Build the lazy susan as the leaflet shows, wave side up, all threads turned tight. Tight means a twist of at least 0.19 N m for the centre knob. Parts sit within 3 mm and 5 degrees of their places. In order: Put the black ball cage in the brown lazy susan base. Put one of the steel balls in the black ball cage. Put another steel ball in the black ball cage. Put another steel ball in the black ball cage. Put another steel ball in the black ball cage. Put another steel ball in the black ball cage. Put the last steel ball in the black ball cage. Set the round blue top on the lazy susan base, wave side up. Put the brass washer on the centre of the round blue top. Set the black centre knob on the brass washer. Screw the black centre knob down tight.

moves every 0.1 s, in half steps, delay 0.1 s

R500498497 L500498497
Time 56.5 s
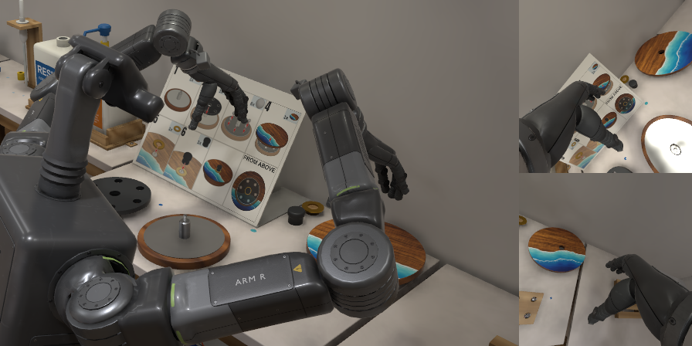C526 R555646543500600500587500550096t515488623i521606624m504606625r487607622l472604602e542628458 L491654632500600500413500450096t515512623i521394624m504394625r487393622l472396602e406649637

B500500506
B500500520
B500500538
L496496499 B500500553
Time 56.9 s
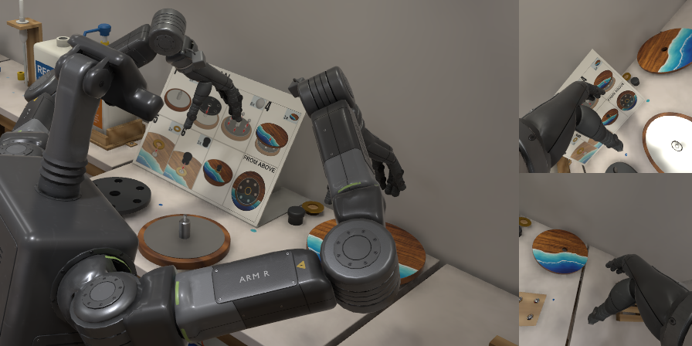C526 R554646548500600500585500553096t515488623i521606624m504606625r487607622l472604602e543628461 L486654634499600500415499447096t515512623i521394624m504394625r487393622l472396602e403649636

B500500559
B500500557
B500500546
B500500530
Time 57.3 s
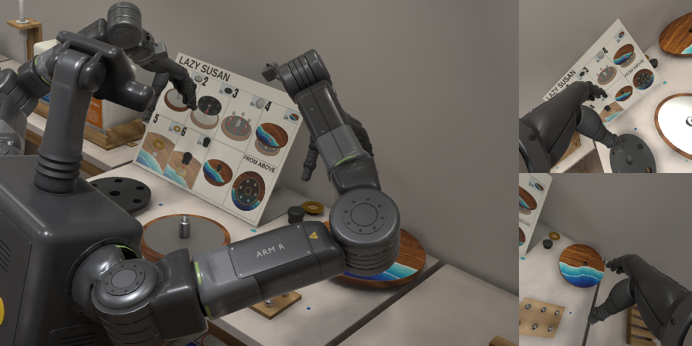C526 R543646570500600500575500567096t515488623i521606624m504606625r487607622l472604602e547628482 L462654644500600499426500433096t515512623i521394624m504394625r487393622l472396602e381649632

hold
hold
hold
hold
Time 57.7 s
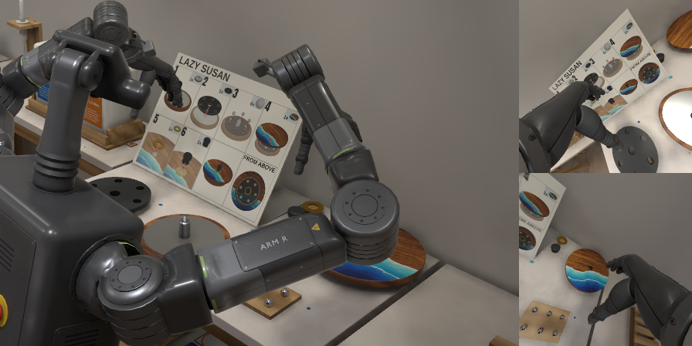C526 R540646574500600500572500569096t515488623i521606624m504606625r487607622l472604602e548628488 L457654645500600499428499431096t515512623i521394624m504394625r487393622l472396602e374649630

hold
hold
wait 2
R500502497 L500500497
R501514499e506520506 L501514499e516528507
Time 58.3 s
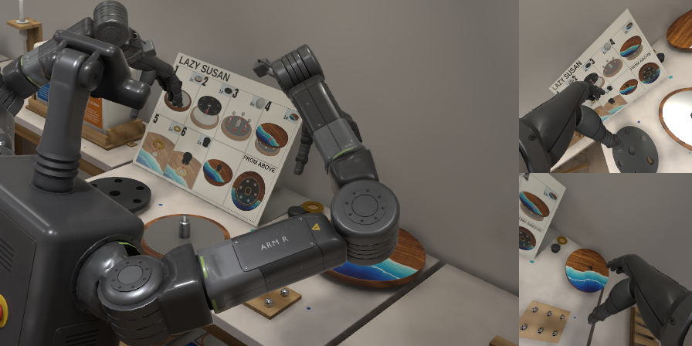C526 R540646574500600500572500569096t515488623i521606624m504606625r487607622l472604602e548628488 L457654645500600499428499431096t515512623i521394624m504394625r487393622l472396602e374649630

R504534501499500501500e513542513 L503532500499500501500e527560515
R506554503e519562518 L504552501e536582521
R504560501499500501500e521570518 L506558503499500501500e533588521
R501556499e523568514 L501558499e527584518
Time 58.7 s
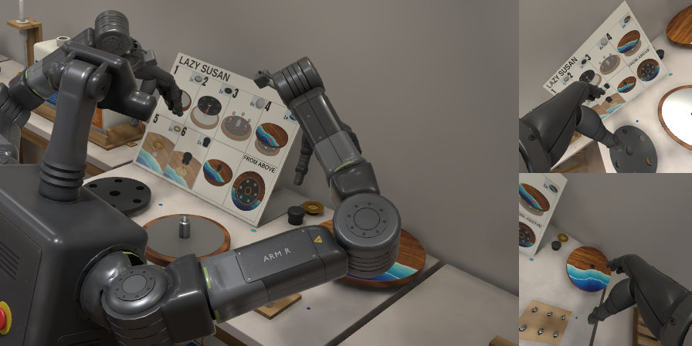C526 R541653575499600499572501569096t515488623i521606624m504606625r487607622l472604602e550636490 L457661645499600499428498431096t515512623i521394624m504394625r487393622l472396602e377660632

R499546496e520560514 L499546496e524574518
R497542494e519558515 L497542494e527572518
R497538494e517556517 L499536496e531566519
R497530494e516552518 L499530496e534564519
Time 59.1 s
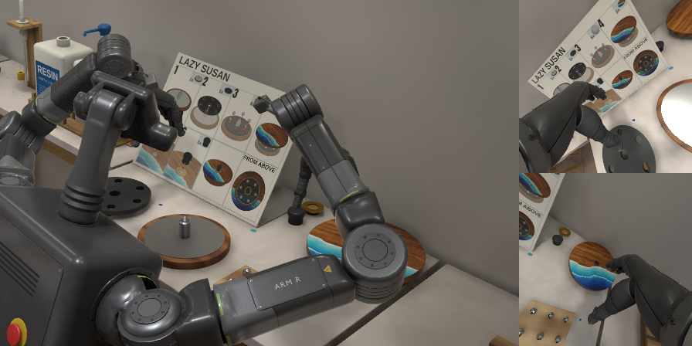C526 R541666575499600499572502569096t515488623i521606624m504606625r487607622l472604602e555652494 L457674645499600498428498431096t515512623i521394624m504394625r487393622l472396602e384680637

R496516493501500499500e513542518 L496516493501500499500e536552521
R493498493e506522514 L494498492e523526514
R496490493 L496492493
R497488494
